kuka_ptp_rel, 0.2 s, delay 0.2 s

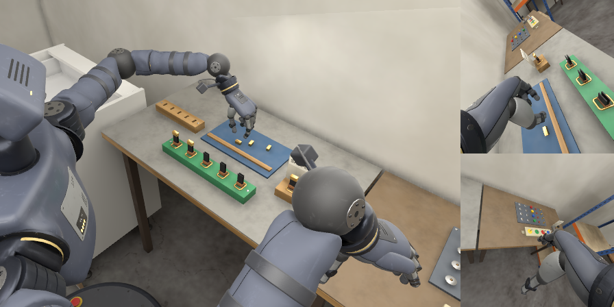R joints 118 54 -83 86 -95 89 -148, 579 -321 333, 0 0 -100, 100 0 0, 96, tips 15 -12 123, 21 106 124, 4 106 125, -13 107 122, -28 104 102. L joints 93 66 -87 91 108 -62 -28, 566 317 107, 0 -1 -100, -65 76 0, 16, tips 15 -25 124, 15 -68 125, 6 -44 74, -10 -41 66, -22 -40 59. Torso joints 565. Base. Camera 313 -547 802, 19 73 -66, 97 -22 3

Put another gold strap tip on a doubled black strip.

R: PTP_REL {A1 -0.04, A2 0.11, A3 -0.01, A4 0.22, A5 -0.02, A6 -0.04, A7 0.10}
L: PTP_REL {A1 -2.39, A2 0.15, A3 -0.62, A4 -1.89, A5 0.78, A6 2.00, A7 -3.00}
L: GRIP(15.7)
SET_torso({t1 0.9})
